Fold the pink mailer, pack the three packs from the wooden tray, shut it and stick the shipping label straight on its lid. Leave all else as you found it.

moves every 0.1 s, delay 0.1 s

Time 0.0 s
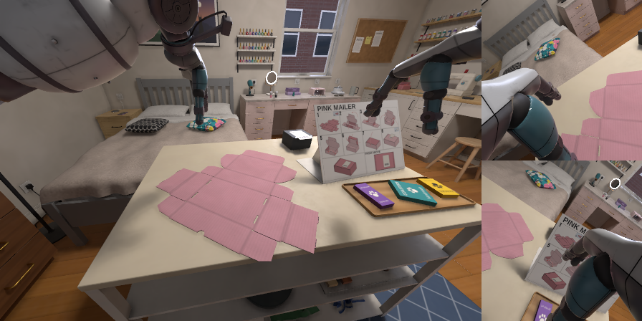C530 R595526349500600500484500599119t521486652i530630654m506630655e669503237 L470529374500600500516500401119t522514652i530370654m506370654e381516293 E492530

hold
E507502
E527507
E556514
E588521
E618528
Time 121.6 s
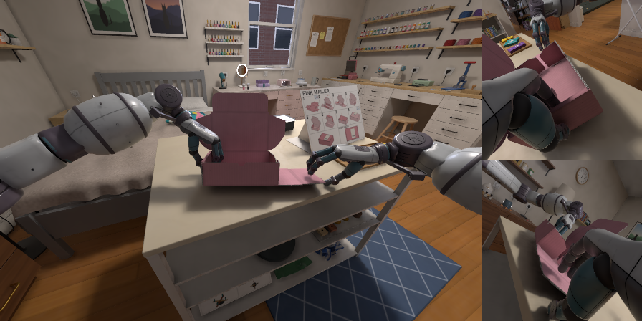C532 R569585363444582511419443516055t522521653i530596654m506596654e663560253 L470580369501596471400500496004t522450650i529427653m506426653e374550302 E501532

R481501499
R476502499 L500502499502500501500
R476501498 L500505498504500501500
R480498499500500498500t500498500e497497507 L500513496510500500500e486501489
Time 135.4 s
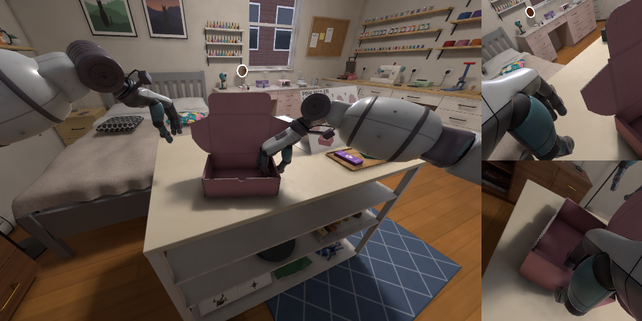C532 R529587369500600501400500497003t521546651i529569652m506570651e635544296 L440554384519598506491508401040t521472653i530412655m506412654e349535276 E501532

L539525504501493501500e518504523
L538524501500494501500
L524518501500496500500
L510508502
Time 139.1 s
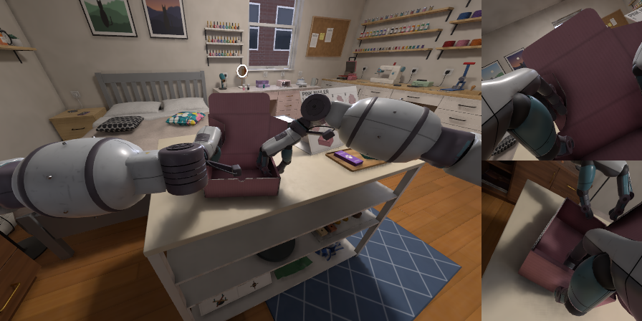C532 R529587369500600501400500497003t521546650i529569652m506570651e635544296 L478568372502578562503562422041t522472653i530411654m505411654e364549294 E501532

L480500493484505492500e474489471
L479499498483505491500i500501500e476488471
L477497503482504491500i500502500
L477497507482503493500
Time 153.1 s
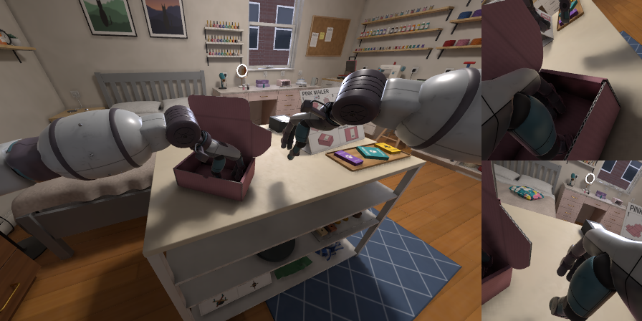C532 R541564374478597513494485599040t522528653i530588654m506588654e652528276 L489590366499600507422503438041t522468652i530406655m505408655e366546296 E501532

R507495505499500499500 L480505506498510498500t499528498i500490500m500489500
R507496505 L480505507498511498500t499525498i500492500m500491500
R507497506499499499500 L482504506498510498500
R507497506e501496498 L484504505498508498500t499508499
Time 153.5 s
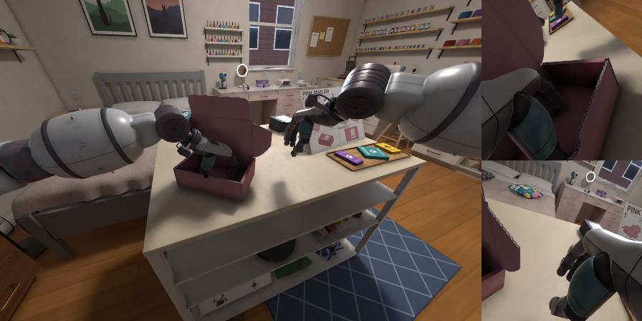C532 R545562376479597512493487599040t522528653i530588654m506588654e652527275 L481590368501600504413503450088t523501652i530393655m506393655e363547293 E501532

R507496506e501496498 L486503505t498501500
R507495505e501497498 L488503504t498488503i500505500m500503500
R507496506499500499500 L489503504t499474503i499512500m500507499
R507496506499499499500 L490504504t499463502i499519499m500510499
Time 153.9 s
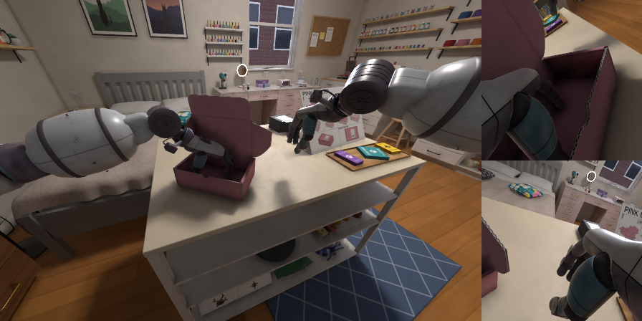C532 R548561378479597511492487599040t522528653i530588654m506588654e652526274 L476590370503600502410503456095t524507652i530392655m506391655e361548291 E501532

R507497506 L490505504t498467500i500513499e494499494
R507497507 L491507504t496499499i500488500m500494500
R507497507499500500500 L494508504m500491501
R507497506 L496509504t494516498
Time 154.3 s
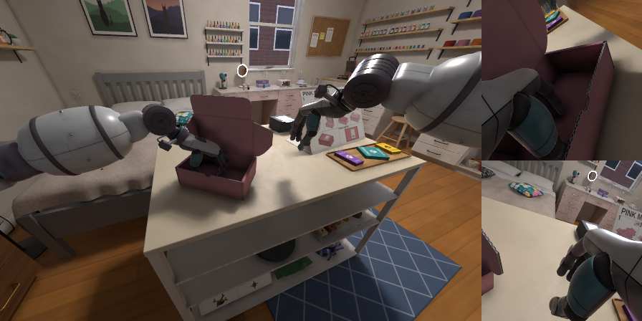C532 R551559380480597510491488599040t522528653i530588654m506588654e652525275 L472589371502600501410502456057t525480654i530406654m506399654e360547289 E501532

R507497506499499499500 L496510502t494516499
R507497506 L497511501t494514499
R506497506 L498512501t495512499
R507497507499500499500 L498514501t496510499
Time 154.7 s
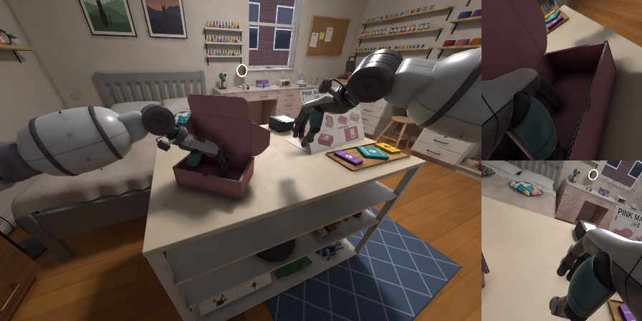C532 R554557383480598508490490599040t522528653i530588654m506588654e652525275 L471590371502600502410502456080t522491653i529391655m506391655e360547289 E501532

R507497507 L498517501501501498500
R506497507 L497520500t497507500
R506497507 L497524500t497506501
R506498507499499499500 L497527501t497505501m500499500
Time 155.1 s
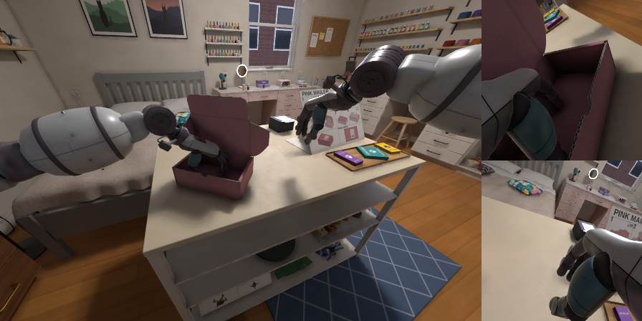C532 R557556385481598508490490599040t522528653i530588654m506588654e652525275 L471590372501600502410502456084t521495652i529391655m506391654e360547290 E501532

R503500506 L497528501t498505500
hold
Li501499500
Lt499504500
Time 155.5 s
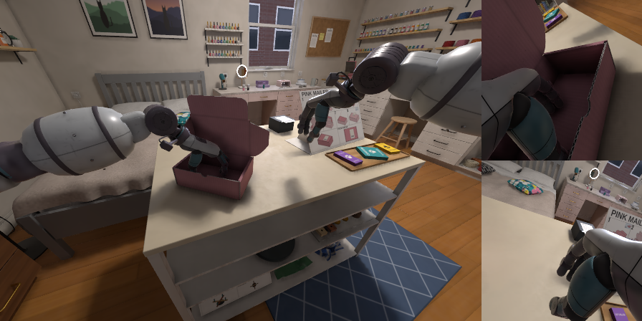C532 R559554386482598507489491599040t522528653i530588654m506588654e652525276 L471590372500600502410501456083t520495653i529392654m506392654e360548291 E501532

hold
R499502504 Lt500503501m500498501
R499502505e500495499
R498503506e499497501 Lt500503501
R498503507e499498501 Lt500502501
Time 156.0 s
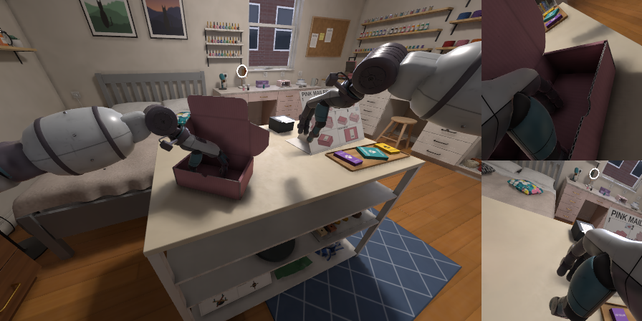C532 R559554386482598507489491599040t522528653i530588654m506588654e652524276 L471590372500600501410501456083t520495653i530391654m506391654e360548291 E501532

Re499502502
Lt501502500
hold
hold
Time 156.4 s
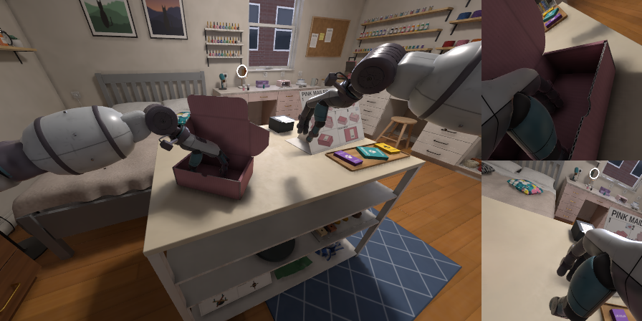C532 R559554387482598507489491599040t522528653i530588654m506588654e651524276 L471590372500600502410500456083t521494654i530391654m506391654e360547291 E501532

L496525501
L497522500
L503521498501498496500m499498501
L510521496501495496500t501501500
L517521494501494496500
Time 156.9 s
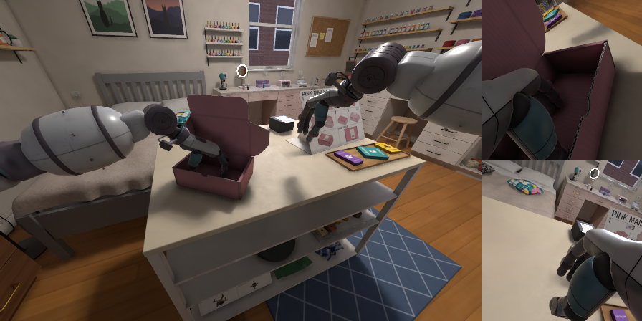C532 R559554387482598507489491599040t522528653i530588654m506588654e651524276 L472590372500600502411501455084t519495653i530391654m506392654e360547290 E501532

L522521492500493497500t507497501i500498501e501505501
R501503502 L525520490500492497500t513493502m501496501
L527520490499491497500t515491502i501496501m501496501
L527521490499491498500t517489502i502494500
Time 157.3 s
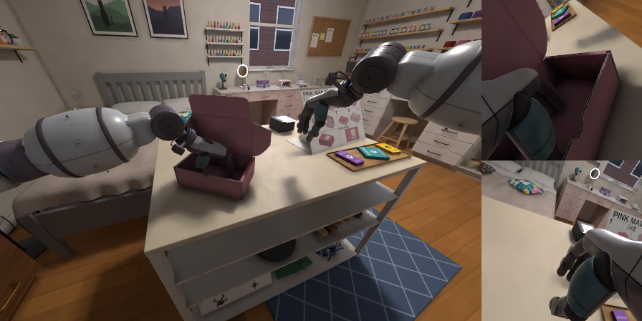C532 R559554387482598507489491599040t522528653i530588654m506588654e652524276 L479590369501600503416503446088t511501652i529395655m505391655e362546292 E501532

L527521490499491498500t519487502i502492500
L526521491500491498500t520486502i502491500
L525521492500491498500t522485502
L522521493500492497500t522483501i501494499e508507506
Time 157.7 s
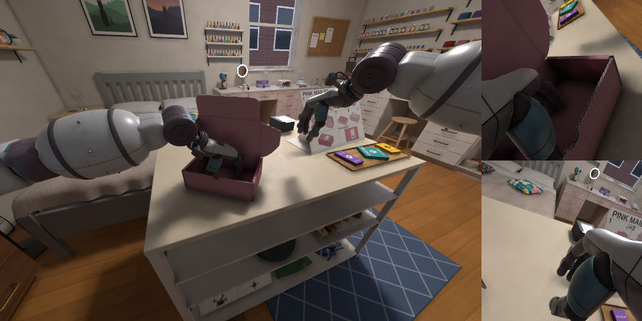C532 R559554387482598507489491599040t522528653i530588654m506588654e652524276 L488590366501600503422503437089t513500652i530392655m505390655e367546296 E501532

L519521493500493497500t522482501
L514523495t522481501
L508525497t521481501i499503500
Lt520480500i499504500
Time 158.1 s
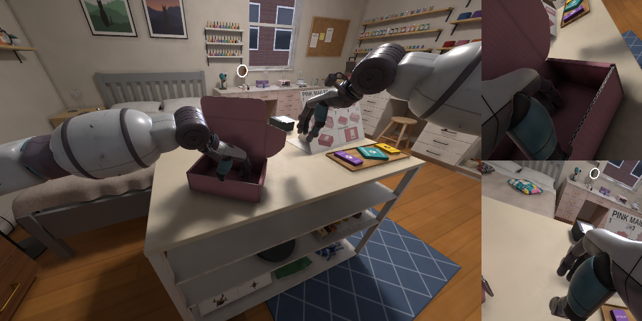C532 R559555387482598507489491599040t522528653i530588654m506588654e652524276 L494590364499600503427501431089t519498652i531386654m505391654e371545300 E501532

Li499504500
L504525499501497496500t519479500i500503500m501498501
Lt519479500i500503500
Lt519478500m501499501
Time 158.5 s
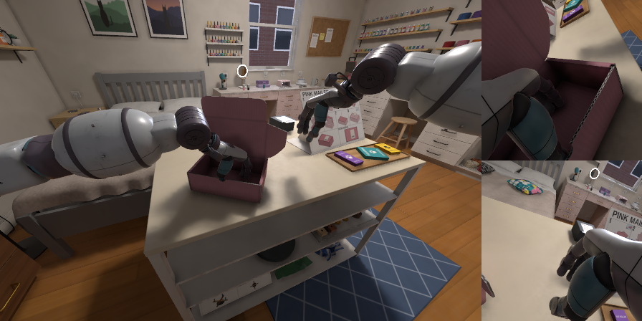C532 R559555387482598507489491599040t522528653i530588654m506588654e652524276 L495590364499600502427501431087t521497653i530389654m505390654e371545300 E501532

R500503500
R496503482499498498500 L503520500t518478500i500502501
R491503463498496496500 L501515502t517478500
R489502452498494495500e512496482 L498510506t514479500m501499501
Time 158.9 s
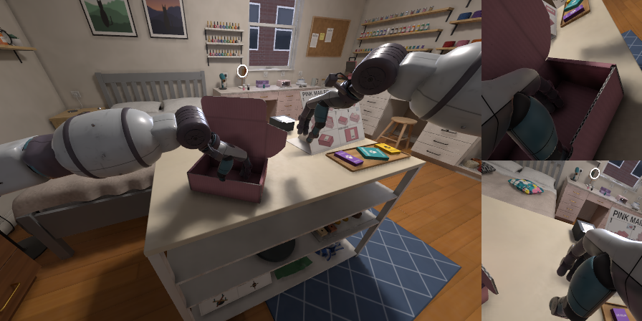C532 R558555384483598506488492599040t522528653i530588654m506588654e653524274 L495590364499600501428501431083t525494653i530391654m506390654e371545300 E501532

R488502452498493495500e509495482 L494506509502500497500t509482500i499501500
R486504462499489496500e506497488 L486505509502506497500t506485499i500500499
R483506473500485497500 L479505508502512497500t502490499i500499499m499501499
R481507479500482497500 L473504507502516498500t497498500
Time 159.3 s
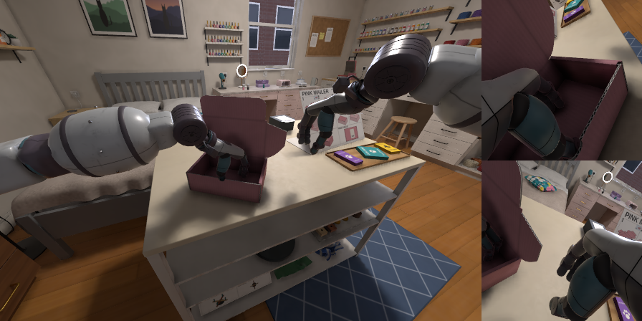C532 R553555364489599504477493597040t522528653i530588654m506588654e656523267 L491589366500600501425501434069t540480654i530392655m507389655e369545298 E501532

R481508480500481497500 L473503506501516498500t494506501
R481507481501482497500 L482503504501511498500t492512501
R482506481501482497500 Lt490515501
R482507480501482497500e499500502 Lt489516500
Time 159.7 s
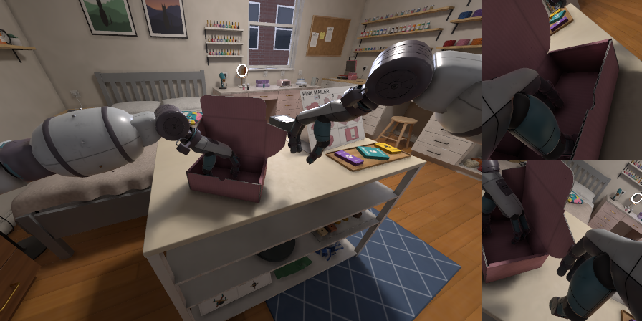C532 R546558355493600504453494588040t522528653i530588654m506588654e657524267 L482589368503600502413504450066t537477653i530391654m506390654e363547293 E501532

R482508483501482497500e498500504 L499504501t487514500
R480508494500482498500e493501512 Lt485512499e499498499
R478508506499481499500e488502520 Lt487509499
R477508512498481499500
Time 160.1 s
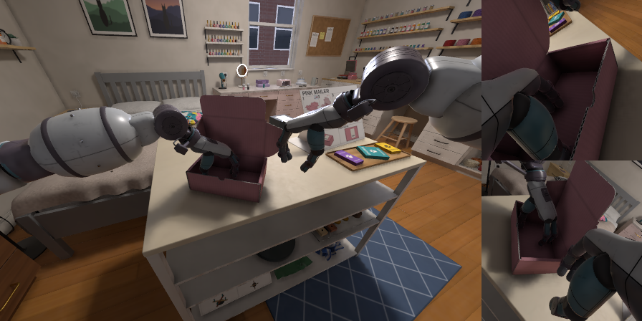C532 R538560348497600504431495572040t522528653i530588654m506588654e655524269 L482589368503600502413504451081t523492653i530391654m506390654e363547293 E501532

R478509512498482499500 Lt496502499
R478509512499482499500 Lt498501499
R478509512499482499500 Lt499500500
R477508512499482499500 Lt500499500
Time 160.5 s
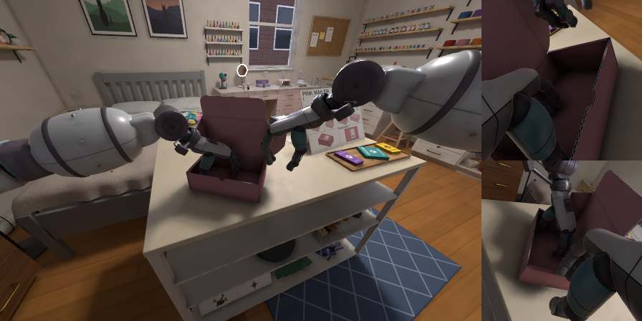C532 R529564353498600502414498551040t522528653i530588654m506588654e648526280 L482590368503600502413503451086t517497652i530391654m506390654e363546293 E501532

R478509511499483499500e479505525 Lt501498500
R483514509499486499500e481506521 Lt502498500
R488519507500490500500e486508515 Lt502497500
R494525504500494500500e493511508 Lt503497501
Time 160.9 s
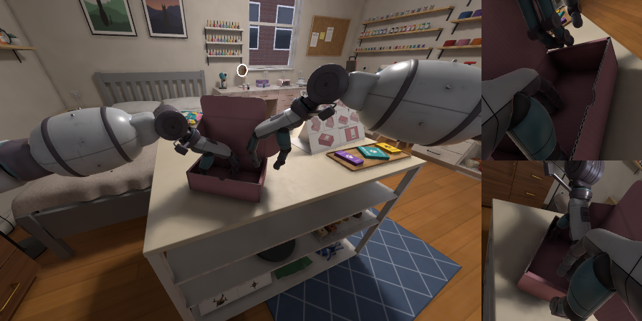C532 R520568357500600500404500529040t522528653i530588654m506588654e639529291 L482590368503600502413503451085t518496652i530391654m506390654e363546293 E501532

R498532502e500515502
R500533501e501514500 Lt504496501
R501532500e503514498
R500520500e501508499 Lt505495501
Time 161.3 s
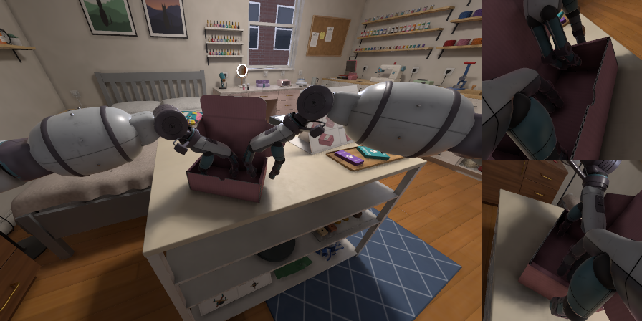C532 R518580358500600500403500523040t522528653i530588654m506588654e638534293 L482589368503600502413503451085t518496653i530391654m506390654e363546293 E501532

hold
Lt505495501
Lt504495501
hold
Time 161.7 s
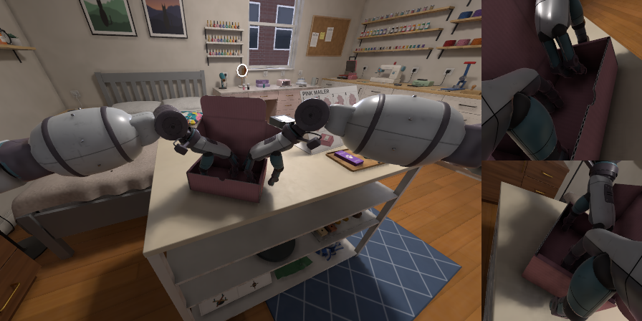C532 R518585358500600500403500523040t522528653i530588654m506588654e638536292 L482590368503600502413503451083t520494653i530391654m506390654e363546293 E501532

hold
R501500500 Lt505495500
R501499498
R501499497
hold
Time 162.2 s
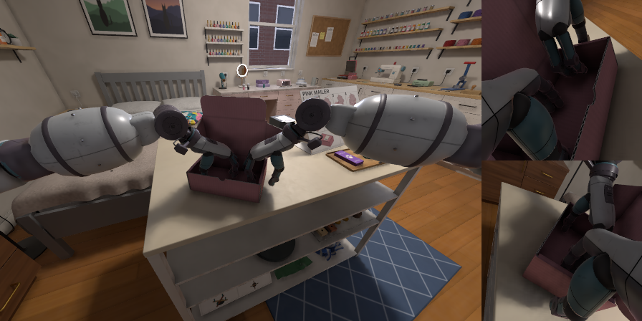C532 R518585357500600500403500523040t522528653i530588654m506588654e639536292 L481590368502600502413503451082t522493653i530391654m506390654e363546293 E501532

hold
hold
Rt500502500i500499500m500497500 L500499500
Rt500504500i500497500m500496500 L500495501500500500500
L499492502t500499500
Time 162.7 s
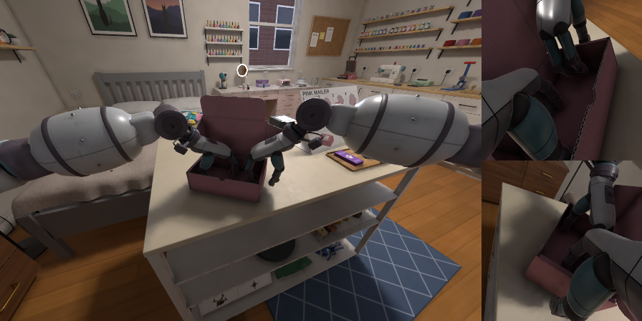C532 R518585357500600500403500523038t522529653i530587654m506587654e639536292 L481589368503600502413503451079t524490653i530391654m506390654e363546293 E501532

Rt500503500i500497500m500496500 L499490501501501500500t497503500
R499500499500501500500t500503500i500497500m500496500 L499493500
Rm500496500
Rt500503500i500497500m500496500
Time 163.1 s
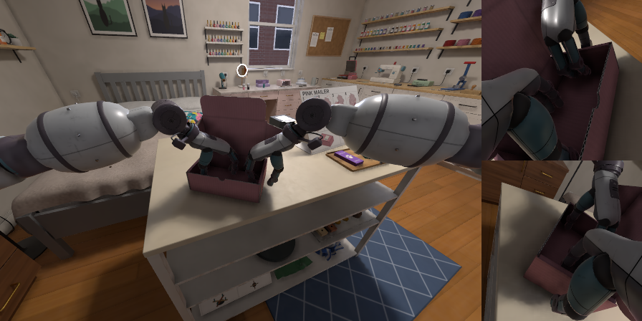C532 R518585357500600500403500524029t522533653i530583654m506582654e639536292 L481586368502600503412503452081t522492654i530391654m506390654e363545293 E501532

Rt499503500m500496500
Rt499503500i500497500m500496500
Rt500503500m500496500
Rt500503500i500497500m500496500
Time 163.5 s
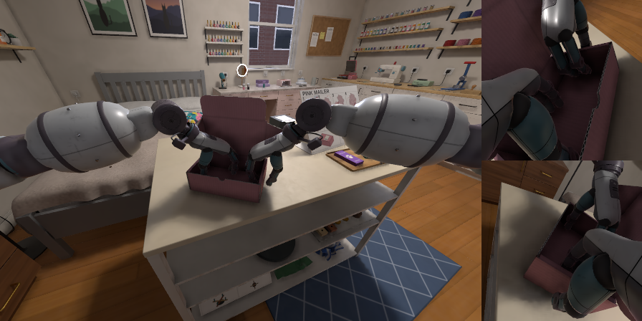C532 R518585357500600500403500524023t521536653i530581654m506578654e639536292 L481586368502600503412503452081t522492653i530391654m506390654e363545293 E501532

Rt500503500i500497500m500496500
Rt500503500m500496500
R499500500500501500500t500503500i500497500m500496500
Rt500503500i500497500m500501500
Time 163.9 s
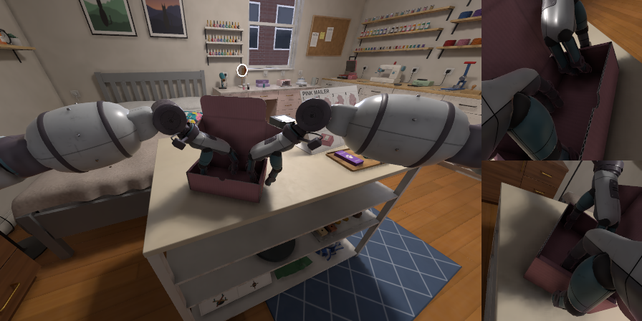C532 R518585357500600500403500524015t521540653i530577654m506573654e639536292 L481586368502600503412503452081t522492653i530391654m506390654e363545293 E501532

Rt500503500
Rt500503500i500497500
R501500500500499500500t500504500i500497500 L501500500500499500500
R503499501500498500500t500498500 L503500499500498500500
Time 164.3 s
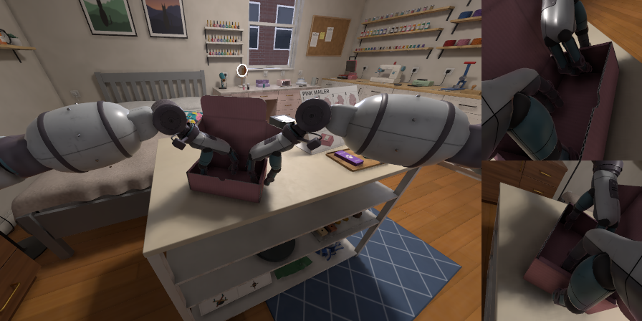C532 R518585357500600500403500525011t522543653i530574654m506574654e639536292 L481586368502600503412503452081t522492653i530391654m506390654e363545293 E501532

R506499502500497500500i500497500 L505500498500497500500
R509499504500495500500t500506498m500498499 L507500498500495500500
R511499505500493500500t502521494i500489496m500494498 L509500497500493500500
R513500506500493500500t504533487i500482492m500490496 L510500496500492500500
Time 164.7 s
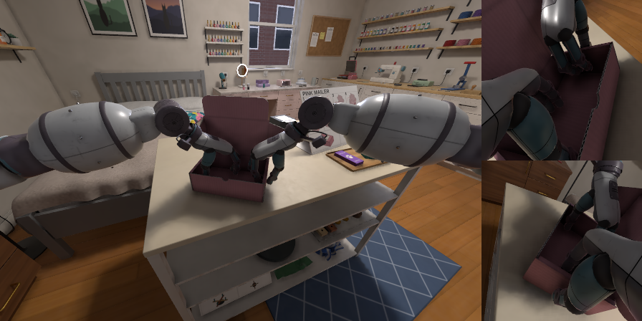C532 R521584358500600500402500519008t522544652i530572654m506573654e639537291 L484586368502600503415503447081t522492653i530391654m506390654e364545293 E501532

R513500506500492500500t504533486i499478490m500490496 L511500496500492500500
R513500506499492500500i499477490m500489495 L511500496500493500500
R512500506499492500500e499500501 L511500496500493500500e505495505
R511500506500493500500 L510500496500493500500
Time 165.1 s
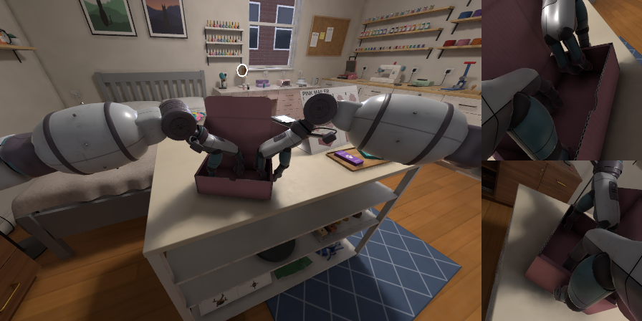C532 R526584361499600500400499508003t522548652i530571654m505571653e640539291 L488586366502600502422503438081t522492653i530391654m506390654e366544295 E501532

R510500505500494499500 L509499497500493500500
R509502505500495499500 L507500497500495500500
R506502504500496499500 L505500498501496500500
R503502502500498500500 L503501499
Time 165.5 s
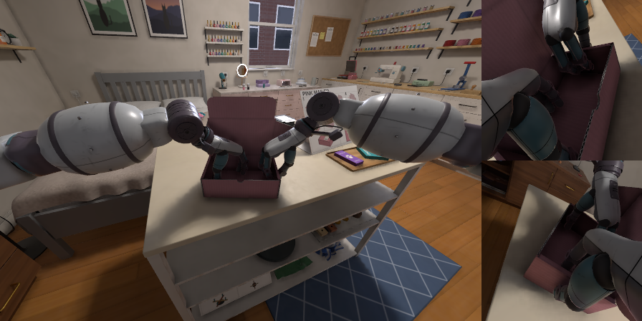C532 R530585363500600500400500499003t522548652i531571654m505571653e639539291 L492586365502600502428503431081t522492653i530391654m506390654e368543297 E501532

hold
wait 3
L500500500
L500499498
L500498498
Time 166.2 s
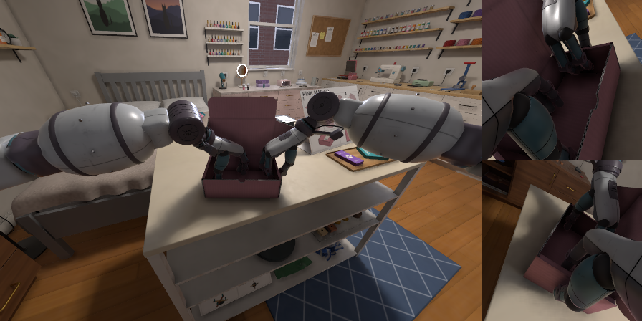C532 R531585363500600500400500498003t522548652i531571654m505571653e639540292 L492586364502600503429503430081t522492653i530391654m506390654e368543298 E501532

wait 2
L500500500
hold
Rt502521492i498485494m501493497 L500501500499501500500
R500500500t500505499i500496499m500498500 L500506502499502501500
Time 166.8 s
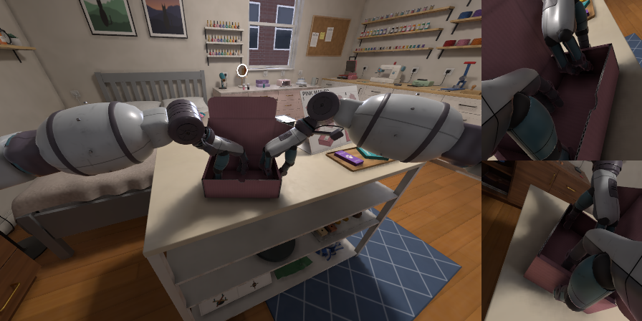C532 R531585363500600500400500498003t522548652i531571654m505571653e639540292 L492586364502600503429503430081t522492653i530391654m506390654e368543297 E501532

R500499500t500499500i501500500m500501500 L500510503499502501500
R500499500500501500500i501501500 L500512503499502500500
R500498499t500500499m500501499 L500511502
R500497499500501500500t500500499i500501500m500501500 L499510501
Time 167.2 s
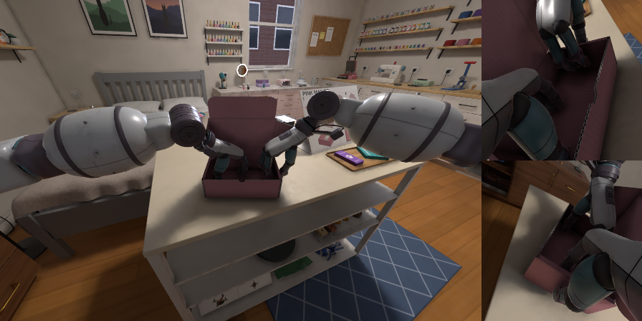C532 R531584363500600500400500499007t522545653i531573654m505573654e639540291 L492590365501600501427502432081t522493653i530391654m506390654e368544298 E501532

R499493499500501500500t500497500i500503500m500504500 L500512500
R499484500t500491500i500509499m500507500 L500516500t499500500e499503499
R500473501500501500500t500485501i499512500m500510501 L499519500t499500500
R502465501499502500500t500486501i499513501m500512501e500484500 L498519500501500499500
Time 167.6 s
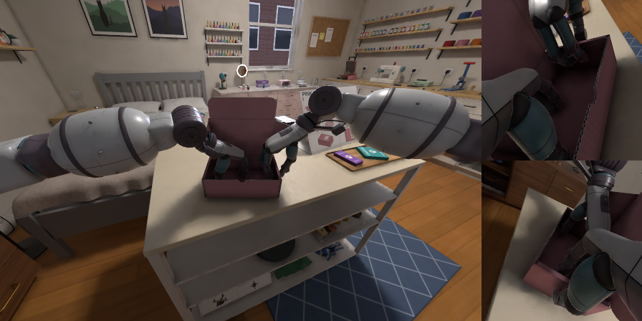C532 R530579363500600500400500500018t522540652i531578654m505578654e639538292 L492590365500600501426500432083t521494653i530391654m506391654e369544299 E501532

R504466501499505501500i499507501e503482496 Lm500500501
R511474501499511502500m501504500 Li500500501
R518484500498516503500
R522490499498519503500
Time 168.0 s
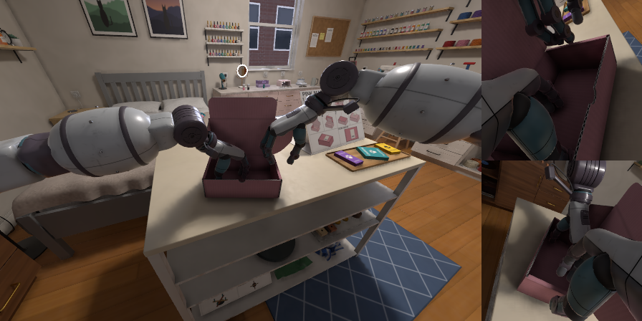C532 R534566362498600500401498512039t522528653i530588655m506588655e641532290 L493590365500600501426500432083t521493653i530391654m506390654e370544299 E501532

R521490500498519504500 Lt501500500
R520489500498519504500 Lt501499501i500499500
R520489499498519504500e519493473 Lm501501501
R520489499498519503500
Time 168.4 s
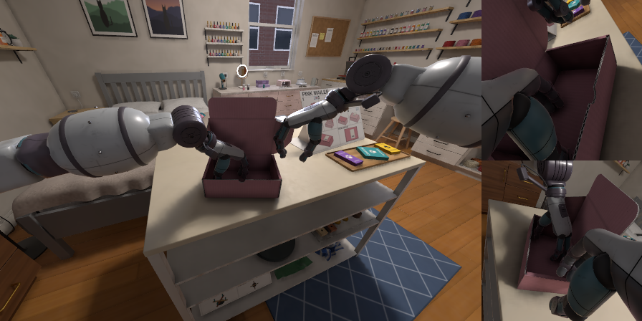C532 R541562361493600498407494536039t522528653i530588655m506588655e650531279 L492590365500600501426501432082t521494653i530391655m506390654e369544299 E501532

R520490501498519503500
R519493505498519503500
R519494509498519503500
R518494511498519503500
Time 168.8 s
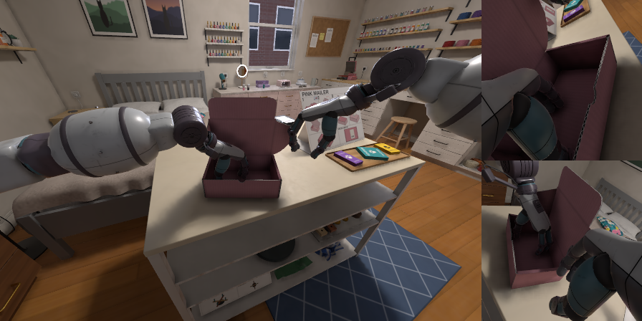C532 R550557361487599498421491560039t522528653i530588655m506588655e656529270 L492590366500600501427501432082t521493653i530391655m506391654e369544299 E501532

R519494512498519502500
R519495512498519502500e506494488 Lt501499500
R518496513498519502500e506493488
R515497515498519502500
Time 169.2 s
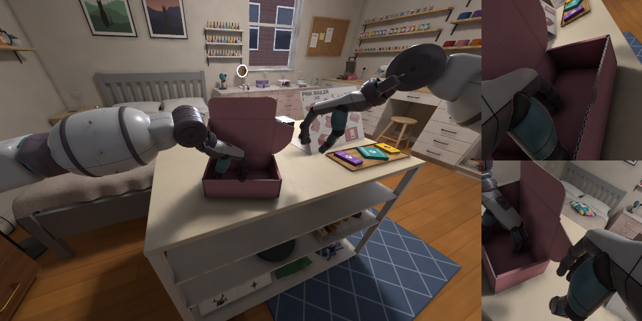C532 R559554366482598499444491582039t522528653i530588655m506588655e659528264 L492590365500600501427501432082t521493653i530391655m506391654e369544299 E501532

R511499519498520501500
R503502527499520500500
R496505533500519500500 Lm500501501
R492507536500519499500e485490525 Li500499499
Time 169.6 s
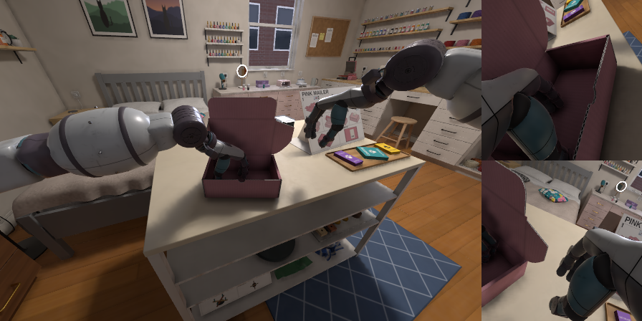C532 R562552373480598502467492594039t522528653i530588655m506588655e659525265 L492590366500600501427501432083t521493653i530391655m506391654e369544299 E501532

R489510533500519499500
R478513522501515499500
R468519511501511499500
R460522503501508499500 Li500501501
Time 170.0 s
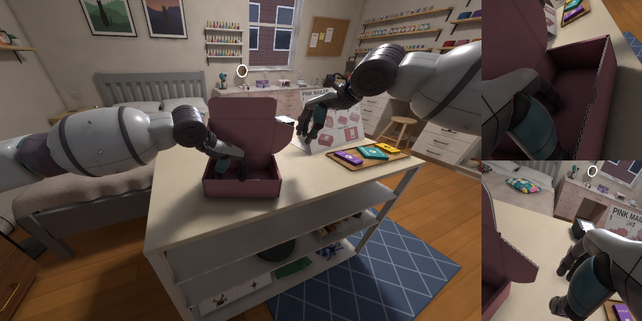C532 R555556385481598507493492599039t522528653i530588655m506588655e652522275 L492590365500600501426501432083t521494653i530390654m506391654e369544299 E501532

R462520501500506499500e483497522
R477513501 Lt502498501
hold
hold
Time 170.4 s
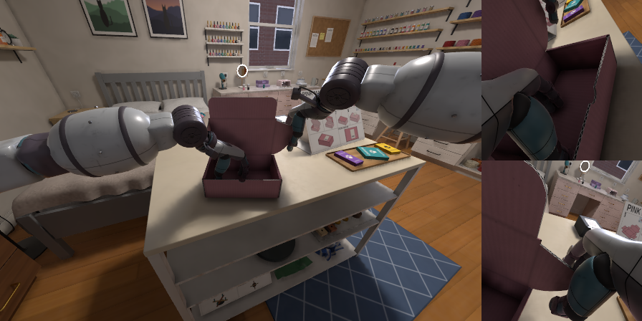C532 R544562384483598509501491600039t522528653i530588655m506588655e646522283 L492590365500600501426501432083t521494653i530391655m506391654e369544299 E501532

hold
R499502502500500500500
hold
hold
